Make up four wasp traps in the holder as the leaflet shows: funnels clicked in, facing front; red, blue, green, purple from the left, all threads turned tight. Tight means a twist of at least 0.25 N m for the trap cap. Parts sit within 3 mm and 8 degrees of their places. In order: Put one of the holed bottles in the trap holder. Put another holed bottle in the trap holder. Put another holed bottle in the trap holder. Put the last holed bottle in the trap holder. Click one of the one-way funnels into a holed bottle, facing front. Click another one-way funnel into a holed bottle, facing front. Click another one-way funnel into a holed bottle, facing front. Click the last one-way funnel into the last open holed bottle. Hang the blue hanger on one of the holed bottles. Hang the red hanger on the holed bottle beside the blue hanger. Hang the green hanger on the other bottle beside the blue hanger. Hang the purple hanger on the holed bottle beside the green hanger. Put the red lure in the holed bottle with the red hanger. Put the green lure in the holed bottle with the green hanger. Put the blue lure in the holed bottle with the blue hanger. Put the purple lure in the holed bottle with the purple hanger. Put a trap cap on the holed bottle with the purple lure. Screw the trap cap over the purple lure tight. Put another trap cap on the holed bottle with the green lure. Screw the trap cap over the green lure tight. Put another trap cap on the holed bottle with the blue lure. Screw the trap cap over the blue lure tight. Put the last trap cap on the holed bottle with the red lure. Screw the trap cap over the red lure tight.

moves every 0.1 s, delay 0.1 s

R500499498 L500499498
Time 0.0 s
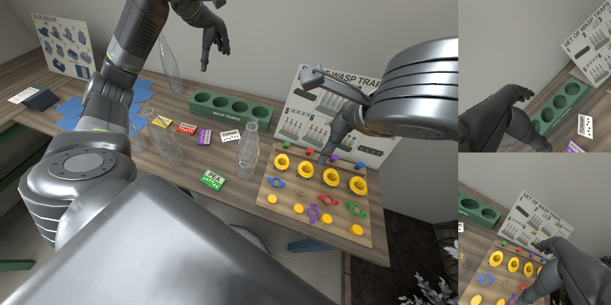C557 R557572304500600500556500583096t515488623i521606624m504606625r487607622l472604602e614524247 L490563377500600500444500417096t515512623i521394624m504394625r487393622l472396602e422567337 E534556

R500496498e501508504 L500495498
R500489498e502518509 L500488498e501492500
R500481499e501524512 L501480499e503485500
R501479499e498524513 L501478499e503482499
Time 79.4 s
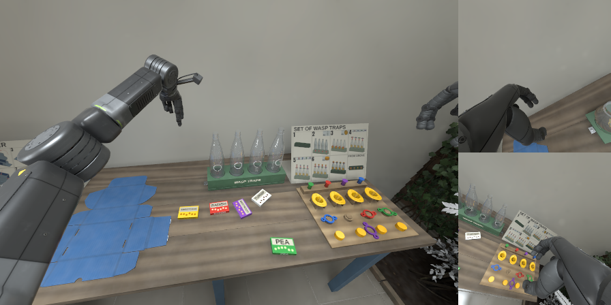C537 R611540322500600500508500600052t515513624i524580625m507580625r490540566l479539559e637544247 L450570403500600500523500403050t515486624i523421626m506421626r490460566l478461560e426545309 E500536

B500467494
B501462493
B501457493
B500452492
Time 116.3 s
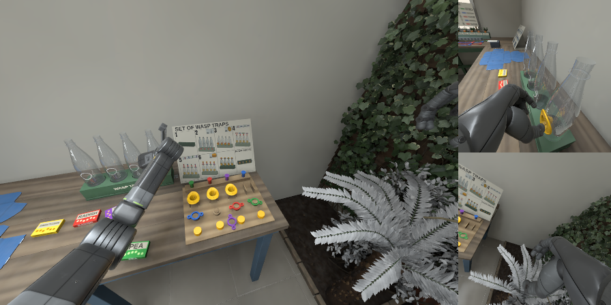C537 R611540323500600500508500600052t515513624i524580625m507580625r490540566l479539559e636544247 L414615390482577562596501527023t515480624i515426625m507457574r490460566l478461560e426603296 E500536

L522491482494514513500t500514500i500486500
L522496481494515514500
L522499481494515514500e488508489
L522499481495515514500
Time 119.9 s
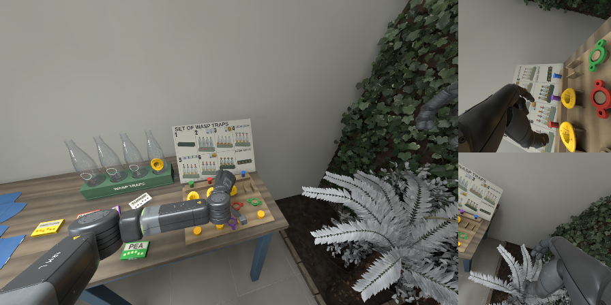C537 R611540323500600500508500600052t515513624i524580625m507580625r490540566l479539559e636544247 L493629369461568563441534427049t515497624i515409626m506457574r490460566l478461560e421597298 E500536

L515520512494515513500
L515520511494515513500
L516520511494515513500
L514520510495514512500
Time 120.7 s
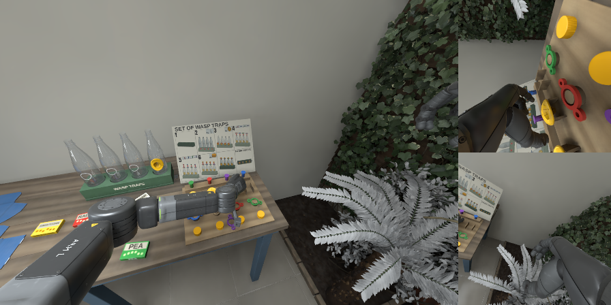C537 R611540323500600500508500600052t515513624i524580625m507580625r490540566l479539559e636544247 L503644377462564567414502449049t515497624i515409626m506457574r490460566l478461560e430592303 E500536

hold
hold
L499499500
hold
hold
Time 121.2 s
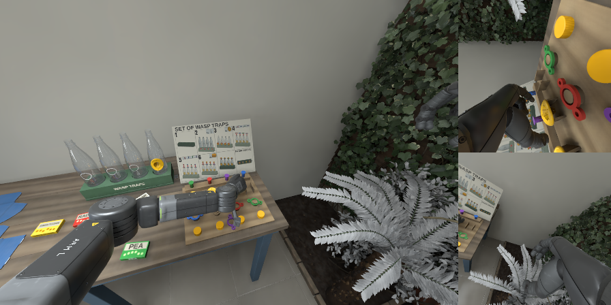C537 R611540323500600500508500600052t515513624i524580625m507580625r490540566l479539559e636544247 L503644377463564567413502450049t515497624i515409626m506457574r490460566l478461560e430592303 E500536

hold
L500505499e503499501
L500511498
L500515498
L500514498
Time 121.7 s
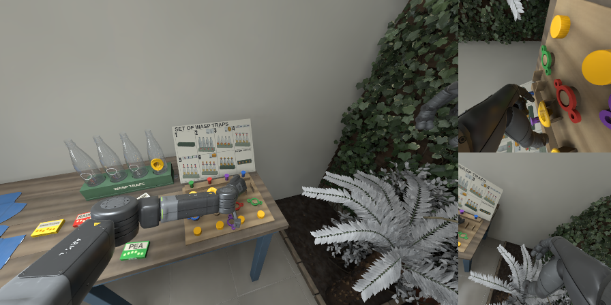C537 R611540323500600500508500600052t515513624i524580625m507580625r490540566l479539559e636544247 L503647377462564567413502450049t515497624i515409626m506457574r490460566l478461560e431592304 E500536

L500509499
hold
hold
Lt500497500i500502500
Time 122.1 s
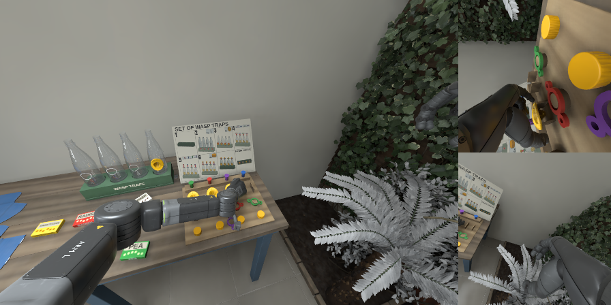C537 R611540323500600500508500600052t515513624i524580625m507580625r490540566l479539559e636544247 L504650377463564567413502450049t515497624i515409626m506457574r490460566l478461560e432594303 E500536

Lt500491500i500508500
Lt500488500i500511500
Lt500489500i500511500
Lt500497500i500503500m500500499r500500499l500500499
Lt501494499i501506499m500500497r500500497l501500498
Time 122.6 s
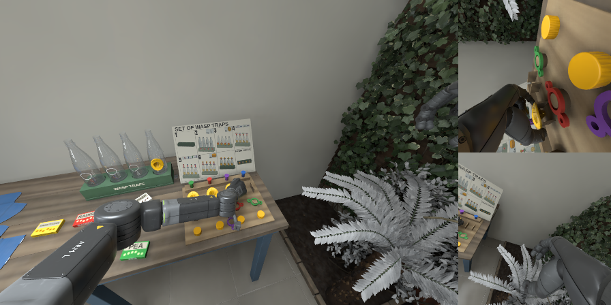C537 R611540323500600500508500600052t515513624i524580625m507580625r490540566l479539559e636544247 L504650377463564567413502450034t515487624i515419626m506457574r490460566l478461560e432594303 E500536

Lt501493499i501507499l501500497
Lt501491499i501509499m500500497r500500497
Lt500491499m500500497r500500497l501499497
Lm500500497r500500497
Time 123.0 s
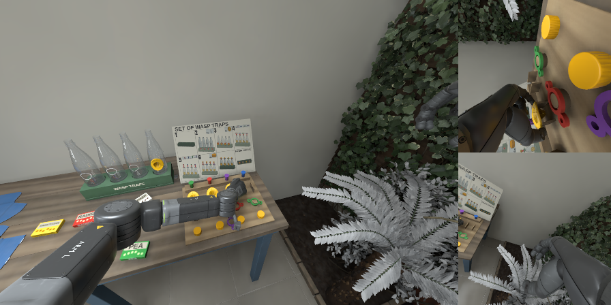C537 R611540323500600500508500600052t515513624i524580625m507580625r490540566l479539559e636544247 L504650377463564567413502450033t515486624i515420625m507457571r490460563l479461557e432594303 E500536

Lm500500497r500500497l500499498
Li500509500m500500497r500499497l500500498
L499492499
L499481499m500500497r500499498l500499498
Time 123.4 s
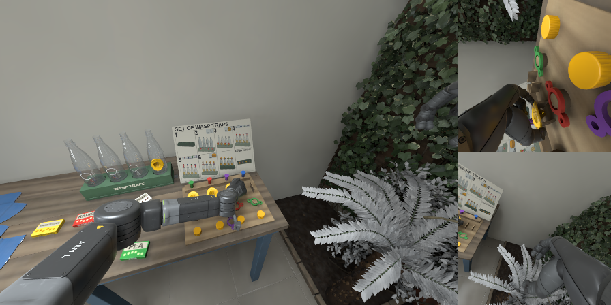C537 R611540323500600500508500600052t515513624i524580625m507580625r490540566l479539559e636544247 L504650377463564567413502450033t515486624i515419625m507457567r490460559l479460554e432594303 E500536

L495472500500497497500
L487471501501492493500
L480475501503488489500m500499498r500499498l500499499
L475481501504486486500
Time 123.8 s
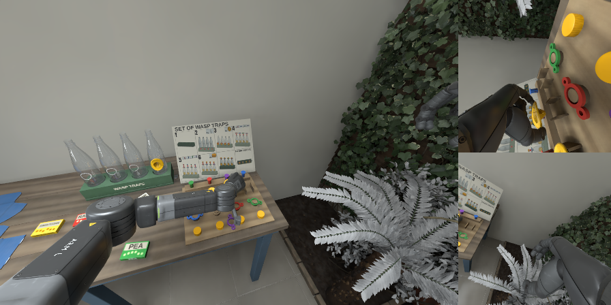C537 R611540323500600500508500600052t515513624i524580625m507580625r490540566l479539559e636544247 L501641378462566565417507445033t515486624i515419626m507457564r490459557l478459552e429591303 E500536

L474485501504485485500e483506492
L474486501504484485500r499498499
L474486502504484486500
L474487501504485486500
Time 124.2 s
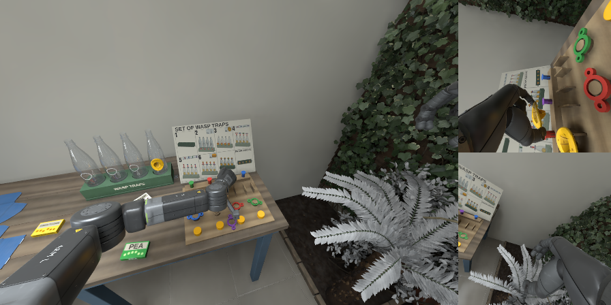C537 R611540323500600500508500600052t515513624i524580625m507580625r490540566l479539559e636544247 L492635378463570561432525431033t515486624i515419626m507456563r490457556l478458551e422594300 E500536

L474487501504485486500
L474486501504485485500
L474487501504484485500
L473487501505484486500
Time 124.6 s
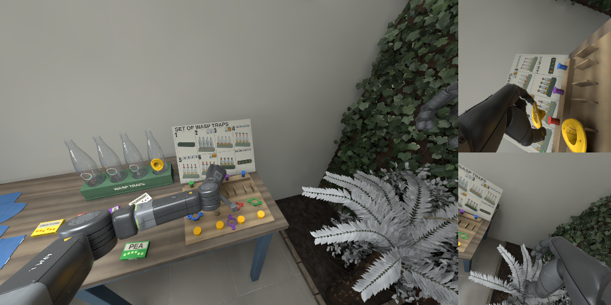C537 R611541323500600500508500600052t515513624i524580625m507580625r490540566l479539559e636544247 L482631379465574557453539421033t515486624i515419626m507456563r490457556l478458551e417597297 E500536

L474488501505485486500e491504493
L473488501504485486500
L473489501504485486500
L473490501504485486500
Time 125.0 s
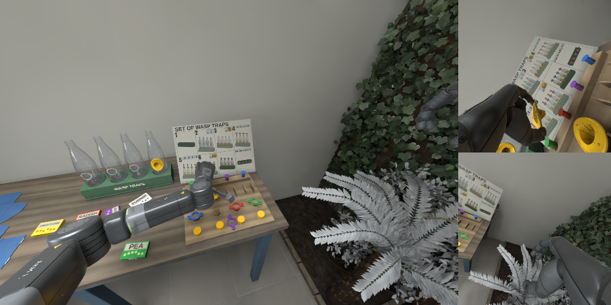C537 R611541323500600500508500600052t515513624i524580625m507580625r490540566l479539559e636544247 L473627379468577555479550416033t515486624i515419626m507456563r490457556l478458551e413599293 E500536

L472492501504485486500
L472492501504484485500
L473493500504484485500t499492500i502510499m500499500
L472494501504484485500e494504495
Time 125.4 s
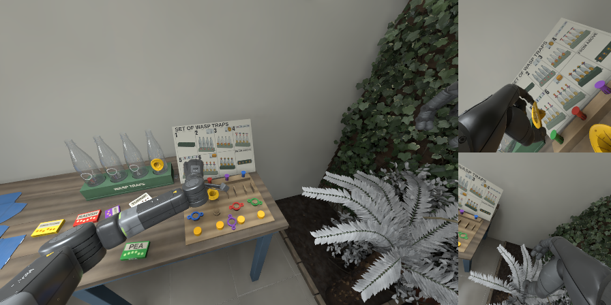C537 R611541323500600500508500600052t515513624i524580625m507580625r490540566l479539559e636544247 L463624380472580553506556418033t515486624i515419626m507456563r490457556l478458551e411602290 E500536

L472495501504485486500e494503495
L471496501504485486500e494503494
L471497501504485486500t501490499i500508499e496504493
L470498501504485486500e496505493
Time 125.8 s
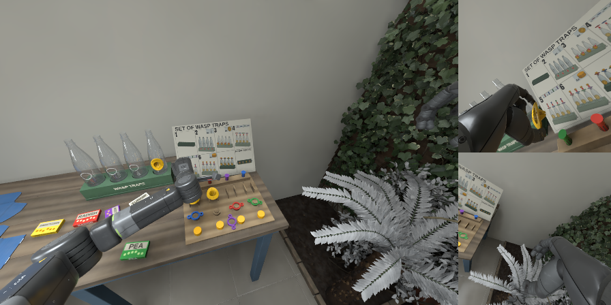C537 R611540323500600500508500600052t515513624i524580625m507580625r490540566l479539559e636544247 L453622380478582552533557424034t514487625i516420626m507455563r490457556l478458551e409603288 E500536

L470499501504484486500e497505494
L471499501504484485500e497505494
L471499500504484485500e497504495
L471499500504485486500
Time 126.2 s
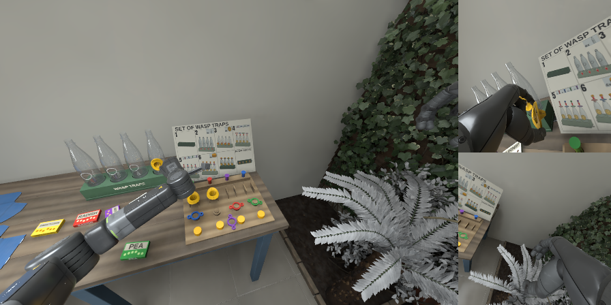C537 R611540323500600500508500600052t515513624i524580625m507580625r490540566l479539559e636544247 L442622381483584552558551436034t514486624i515420625m507455563r490457556l478458551e407605285 E500536

L471499500504485486500
L471500501504485486500
L471500501504485486500
L471499501504485486500
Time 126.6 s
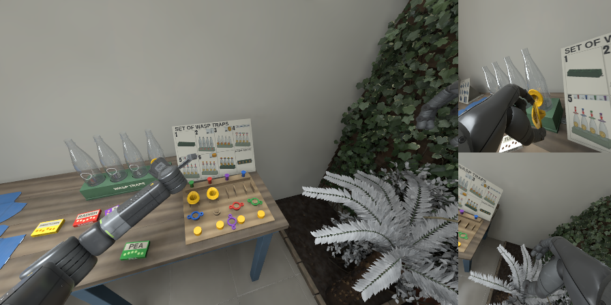C537 R611540323500600500508500600052t515513624i524580625m507580625r490540566l479539559e636544247 L431622381488583554577542452034t514486624i515420625m507455563r490457556l478458551e406606283 E500536

L471500500504484485500
L471499500504485485500e498500498
L470499500504485486500e498499499
L470499501504485486500e498499499
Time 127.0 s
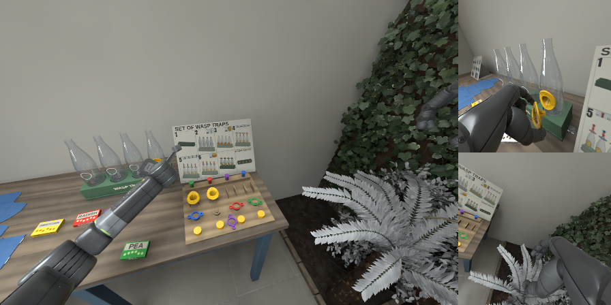C537 R611540323500600500508500600052t515513624i524580625m507580625r490540566l479539559e636544247 L421622382494582556592527471034t514486624i515420625m507455563r490457556l478458551e406607282 E500536

L471500501504484486500e500500499
L471500500504484485500t502491499
L471500500504485485500
L471500500504485485500
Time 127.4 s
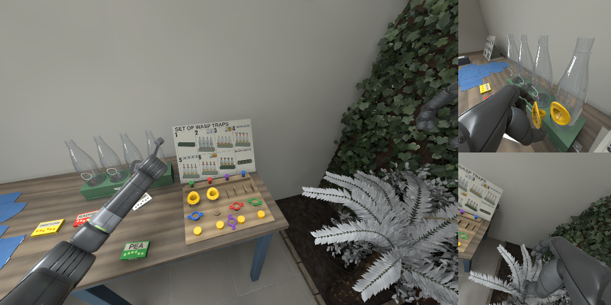C537 R611540323500600500508500600052t515513624i524580625m507580625r490540566l479539559e636544247 L410622382497580560599509492034t515486624i515420625m507455563r490457556l478458551e406607282 E500536

L471500500504485486500
L472500500504485486500
L471500500504485486500
L472499501504485486500
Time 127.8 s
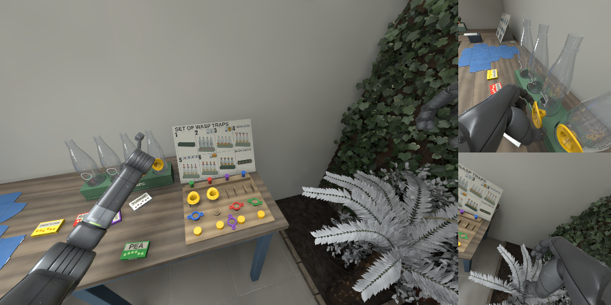C537 R611540323500600500508500600052t515513624i524580625m507580625r490540566l479539559e636544247 L400622383500577564599490511034t516486624i515420625m507455563r490457556l478458551e406607282 E500536

L475499500503486487500
L482499500502490491500e498495504
L490499499501494495500
L495499499
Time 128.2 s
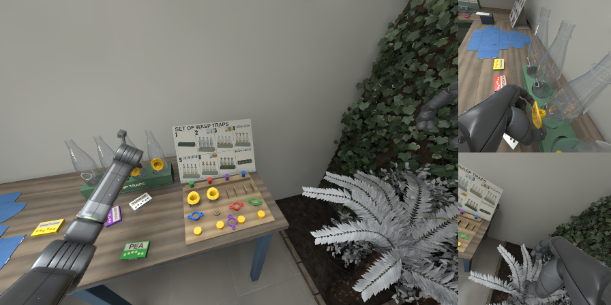C537 R611540323500600500508500600052t515513624i524580625m507580625r490540566l479539559e636544247 L391622383501574567593475526034t516486624i515420625m507455563r490457556l478458551e406606284 E500536

hold
hold
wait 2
L499505503502501503500
L498510506503501505500
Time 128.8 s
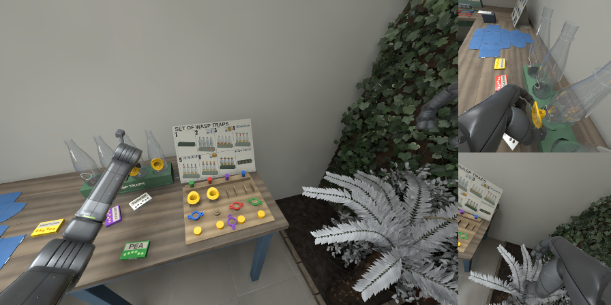C537 R611540323500600500508500600052t515513624i524580625m507580625r490540566l479539559e636544247 L391622383501574567593474527034t516486624i515420625m507455563r490457556l478458551e406605284 E500536

L497510509503501505500
L496504511
L497500511
L498499509
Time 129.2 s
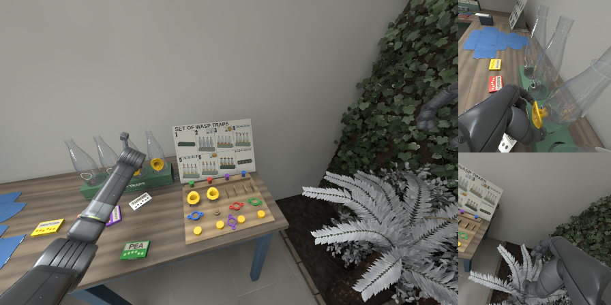C537 R611540323500600500508500600052t515513624i524580625m507580625r490540566l479539559e636544247 L390625387498572569594479526034t516486624i515420625m507455563r490457556l478458551e407606284 E500536

L499499507
L499499505
L499499503
hold
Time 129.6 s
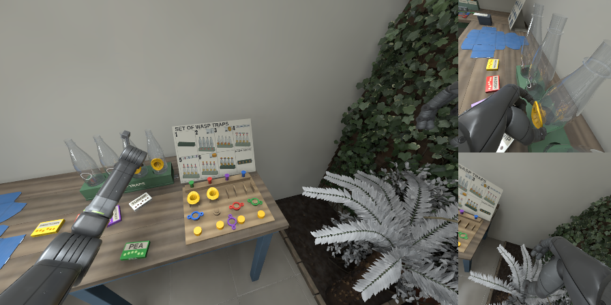C537 R611540323500600500508500600052t515513624i524580625m507580625r490540566l479539559e636544247 L389625390498572569594479526034t516486624i515420625m507455563r490457556l478458551e409604287 E500536

hold
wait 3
L499500499
hold
L499501499t499491499
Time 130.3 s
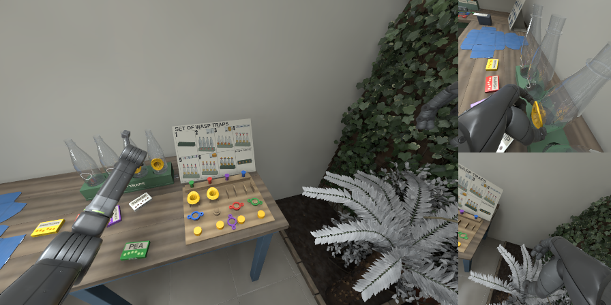C537 R611540323500600500508500600052t515513624i524580625m507580625r490540566l479539559e636544247 L389625390498572569594479525034t516486624i515420625m507455563r490457556l478458551e409604287 E500536

hold
hold
L499500499
hold
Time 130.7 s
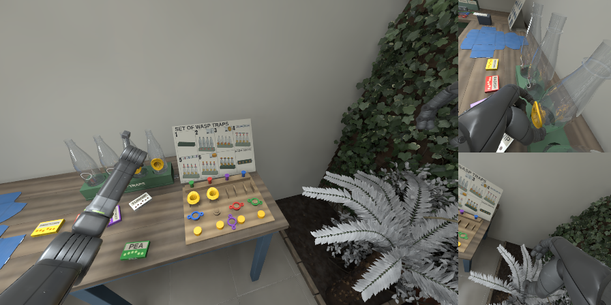C537 R611540323500600500508500600052t515513624i524580625m507580625r490540566l479539559e636544247 L389625390498572569594479526034t514486624i515419625m507455563r490457556l478458551e409604287 E500536

hold
L499500499
L499501499
hold
hold
L499499499
hold
Lt501491499
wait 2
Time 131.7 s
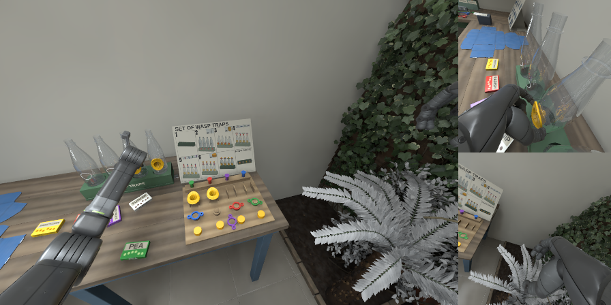C537 R611540323500600500508500600052t515513624i524580625m507580625r490540566l479539559e636544247 L389625390498572569594479526034t515486624i515420625m507455563r490457556l478458551e409604287 E500536

hold
Lt500494500i500506500
Lt500499500i500501500
Lt500501500i500499500
Lt500501500i500499500
Lt500502500i500498500
Lt500502500i500497500
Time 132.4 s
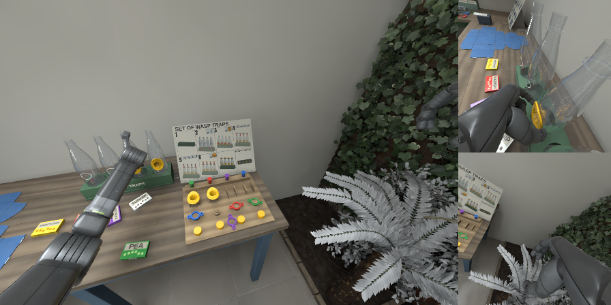C537 R611540323500600500508500600052t515513624i524580625m507580625r490540566l479539559e636544247 L389625390498572569594479526037t515488624i515418625m507455563r490457556l478458551e409604287 E500536

L500499500t500507500i500493500m500501503r500501502l500501502
Li500495500m500501506r501504504l500500503
Lr500501505l500501504
Li500499500m500500506r500501503
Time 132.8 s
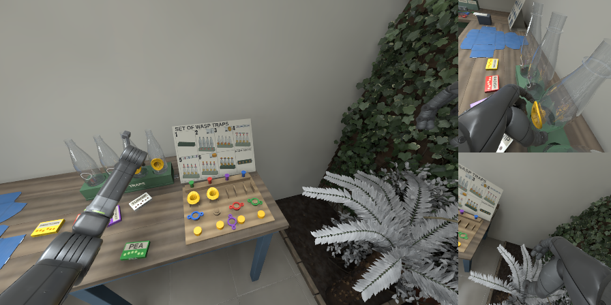C537 R611540323500600500508500600052t515513624i524580625m507580625r490540566l479539559e636544247 L389625390498572569594479526045t515494624i515412625m507456567r490459559l478459554e409604287 E500536

L500499497m500500505r500499504l501502504
L501499493m500501505
L501500489499500501500t500496500i500504500r500501505l501501503
L502500490497499506500t500495500
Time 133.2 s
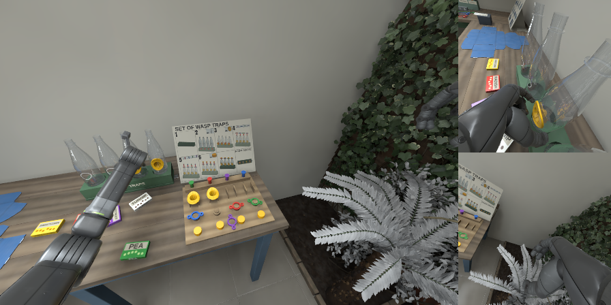C537 R611540323500600500508500600052t515513624i524580625m507580625r490540566l479539559e636544247 L390625389498572569594479526046t515495624i515412626m507456573r490459563l478461558e409604286 E500536

L502500492494499511500i500504500
L504500495493499514500t500496500i500505500l500500501
L503500496493499514500t500496500
Lt501500500i500501500
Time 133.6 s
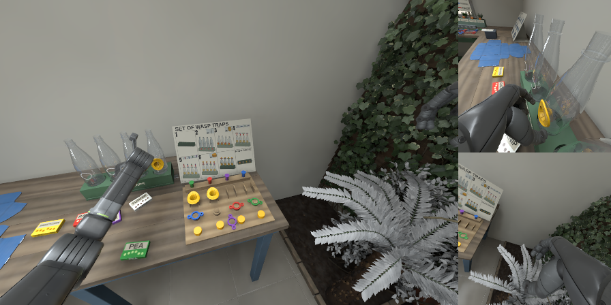C537 R611540323500600500508500600052t515513624i524580625m507580625r490540566l479539559e636544247 L391626386487576564596494528037t515490624i515418626m507457574r490460566l478461560e409605286 E500536

L500499499498500504500t501486499i501514499m500500499r500499498l501500499
Lt500498500i500501500m500499500r500499500l501500500
L499499499t500489499i501511499m500500499r500500499l500500499
Lt499502500i499500500m500500501r500500501l500500501
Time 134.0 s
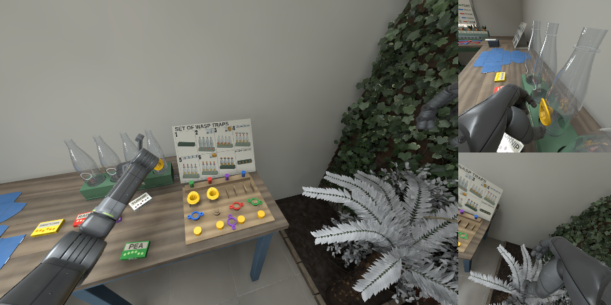C537 R611540323500600500508500600052t515513624i524580625m507580625r490540566l479539559e636544247 L391626386482577561596500528027t516482624i515425625m507456574r490459566l479461559e410605287 E500536

Lt500497500i500502500
Lt501487498i501513497m500500499r500500499l500500499
Lt500501500i499500500m499500500r500500499l500500499
Lt499502501i499497501r500501500l501500500
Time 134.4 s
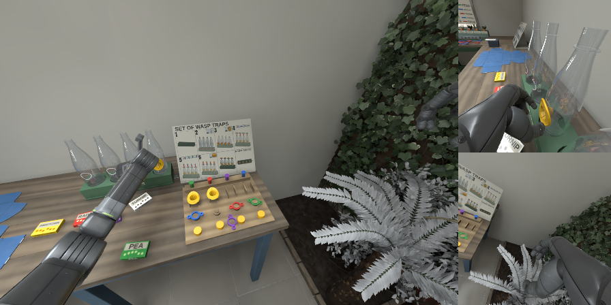C537 R611540323500600500508500600052t515513624i524580625m507580625r490540566l479539559e636544247 L391626386482577561596500528014t516474623i516434624m507457574r490460565l478461559e410605287 E500536

Lt499505501m500500501r500500501l500500501
Ll500500501
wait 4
L499500499
hold
hold
hold
L498498501
L497497503
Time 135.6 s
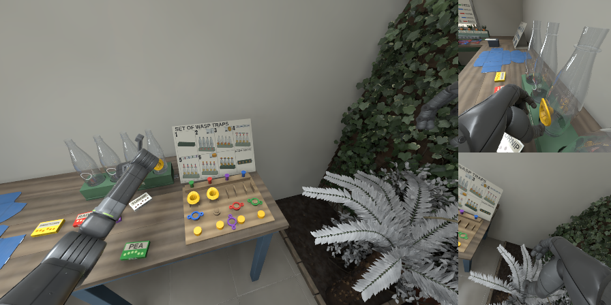C537 R611540323500600500508500600052t515513624i524580625m507580625r490540566l479539559e636544247 L391626386482577561596500528021t515479624i515428626m506457574r490460566l478461560e410605287 E500536

L497496505
L498496505
L498496505
L498496504
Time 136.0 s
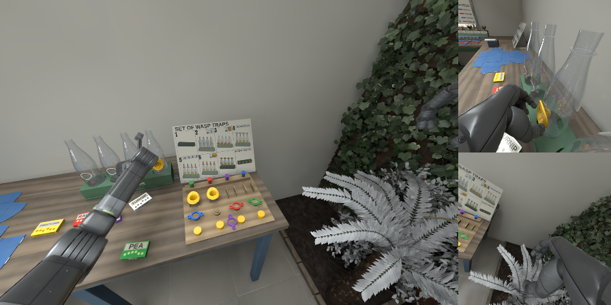C537 R611540323500600500508500600052t515513624i524580625m507580625r490540566l479539559e636544247 L390625388482577561596500528021t515479624i515428626m506457574r490460566l478461560e411604289 E500536

L498496504
L498496504
L498496505
L497496505
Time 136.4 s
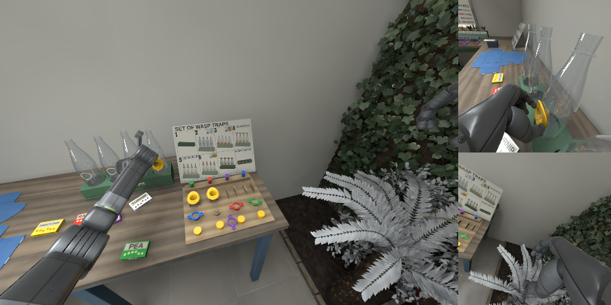C537 R611540323500600500508500600052t515513624i524580625m507580625r490540566l479539559e636544247 L390624389482577561596500528021t515479624i515428626m506457574r490460566l478461560e412602290 E500536

hold
hold
hold
L499500500t501501500
L498500503i501500499
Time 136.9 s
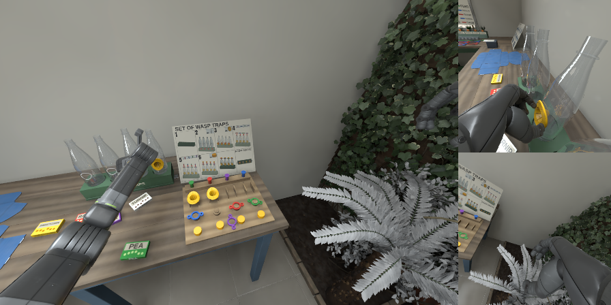C537 R611540323500600500508500600052t515513624i524580625m507580625r490540566l479539559e636544247 L389623391482577561596500528022t515479624i515427626m506457574r490460566l478461560e412601292 E500536

L498499505
L497499507
L497499508501500499500t502499500
L497499508t502492499i501507499m500500499r500500499l501500499
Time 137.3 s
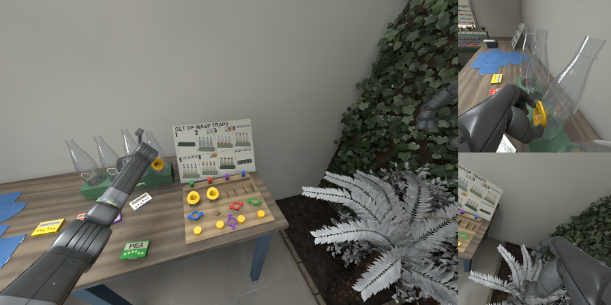C537 R611540323500600500508500600052t515513624i524580625m507580625r490540566l479539559e636544248 L389623392482577561596500528022t513479624i515427625m506457574r490460566l478461560e413600293 E500536

L497499509501500500500t504484497i503514498m500500497r500500497l501500497
L497499510t505477495i504522495
L496500511t506480495i504520495m500500497r500500497l501500497
L496500510t506483496i503517496m500500497r500500497l501500497
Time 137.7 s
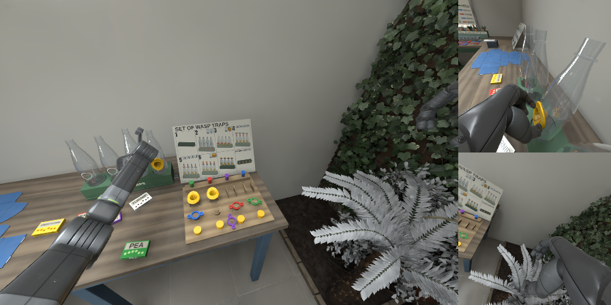C537 R611540323500600500508500600052t515513624i524580625m507580625r490540566l479539559e636544248 L388623393482577561596500529020t510477624i514428625m506457572r490460564l479461557e414599295 E500536

L497500511t506488498i503513498m500500497r500500497
L496500512t506492499i502509499m500500497r500500497l500500498
Lt506494499i502507499m500500497r500500497l500500498
Lt506496500i501505500m500500497r500499498l500499498
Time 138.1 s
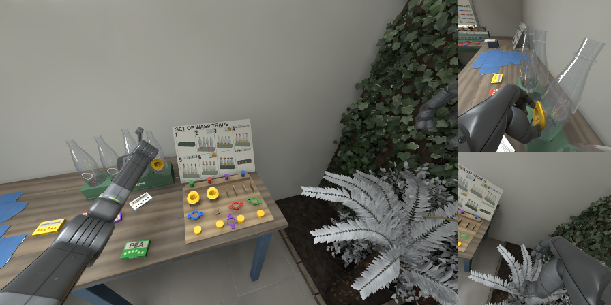C537 R611540323500600500508500600052t515513624i524580625m507580625r490540566l479539559e635544249 L388622394482577560596500530020t509477623i514428625m507457568r490460560l479461554e414598296 E500536

Lt506497500i501504500m500499498l500499499
Lt507494500i502506500r499498500l500499500
L497501512m500499499r499499499l500499499
Lr500499499
Lr500499499l500499499
L497501510t507496500i502505500
L498501507i502504500m500500501l500500501
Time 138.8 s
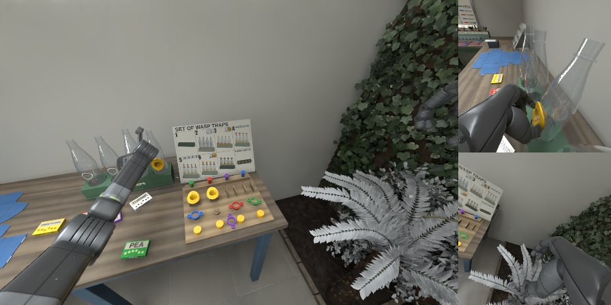C536 R610540323500600500508500600052t515513624i524580625m507580625r490540566l479539559e635544250 L388622395481577560595500530021t509478623i514427625m506455565r490458557l478459552e414598297 E500536

L499501504t506497500r500500501
L500501501m500501502
L501501498r500501502l501501501
L501501497l501501501
